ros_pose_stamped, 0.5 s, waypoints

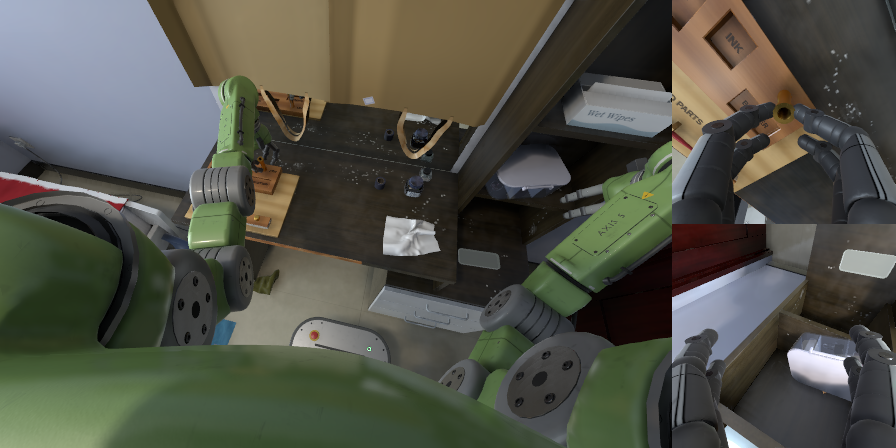R 512 -504 294, 39 -39 -84, -11 88 -46, 126, tips 18 -74 147, 18 74 147, -18 74 147, -18 -74 147. L 602 379 91, 0 1 -100, 79 -61 -1, 13, tips 18 14 146, 18 -15 148, -18 -23 146, -18 23 146. Base. Camera 96 14 772, 44 10 -89, 22 -98 0
right_pose: {position: {x: 0.5123, y: -0.5038, z: 0.2945}, orientation: {x: -0.099, y: 0.953, z: -0.222, w: 0.181}}
right_gripper: {position: 0.1261}
right_thumb: {thumb_x: 0.0184, thumb_y: -0.0739, thumb_z: 0.1467}
right_index: {index_x: 0.0184, index_y: 0.0737, index_z: 0.1467}
right_middle: {middle_x: -0.0184, middle_y: 0.0736, middle_z: 0.1467}
right_ring: {ring_x: -0.0184, ring_y: -0.0737, ring_z: 0.1467}
left_pose: {position: {x: 0.6023, y: 0.3792, z: 0.0912}, orientation: {x: -0.898, y: -0.440, z: -0.001, w: 0.003}}
left_gripper: {position: 0.0131}
left_thumb: {thumb_x: 0.0180, thumb_y: 0.0144, thumb_z: 0.1465}
left_index: {index_x: 0.0184, index_y: -0.0147, index_z: 0.1477}
left_middle: {middle_x: -0.0184, middle_y: -0.0228, middle_z: 0.1464}
left_ring: {ring_x: -0.0184, ring_y: 0.0233, ring_z: 0.1465}
base: {forward: 0.0000, left: 0.0000, turn_left: 0.000}

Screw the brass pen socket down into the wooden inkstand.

right_pose: {position: {x: 0.5121, y: -0.5039, z: 0.2949}, orientation: {x: -0.099, y: 0.953, z: -0.222, w: 0.181}}
left_pose: {position: {x: 0.5953, y: 0.3920, z: 0.0912}, orientation: {x: -0.998, y: -0.059, z: -0.002, w: 0.000}}
left_gripper: {position: 0.0000}
left_thumb: {thumb_x: 0.0180, thumb_y: 0.0013, thumb_z: 0.1406}
left_index: {index_x: 0.0184, index_y: 0.0013, index_z: 0.1413}
left_middle: {middle_x: -0.0184, middle_y: -0.0227, middle_z: 0.1471}
left_ring: {ring_x: -0.0184, ring_y: 0.0235, ring_z: 0.1466}
base: {forward: 0.0001, left: -0.0003, turn_left: 0.000}
